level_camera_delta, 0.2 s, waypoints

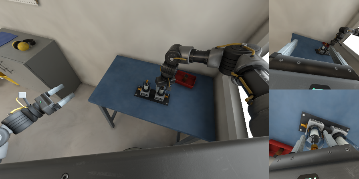R 188 645 434, 0 100 0, -98 0 -21, 62. L -340 472 308, 63 7 77, 76 -24 -60, 110. Camera 755, 0 83 56, 100 0 0

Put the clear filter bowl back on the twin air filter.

R500501500500462500504 L500500500
